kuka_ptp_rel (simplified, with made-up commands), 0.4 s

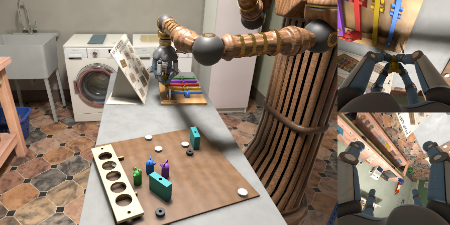R joints -51 115 59 88 -90 -96 -133, 774 -205 614, 57 3 -82, -1 100 3, 195, tips 0 -110 179, 109 0 179, 0 109 179, -109 0 179. L joints 5 85 -86 94 85 -94 50, 585 -173 128, 1 1 -100, -77 63 0, 19, tips 0 19 177, 19 0 177, 0 -19 176, -20 0 176. Torso joints 305. Base. Camera 897 1077 611, -23 -85 -46, -97 25 3

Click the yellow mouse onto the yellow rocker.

R: PTP_REL {A1 -0.08, A2 -0.22, A3 0.10, A4 0.31, A5 0.11, A6 0.14, A7 -0.14}
L: PTP_REL {A1 -7.46, A2 -0.12, A3 -0.31, A4 -3.38, A5 -0.36, A6 0.62, A7 -8.20}
L: GRIP(4.5)
SET_torso({t1 2.7})
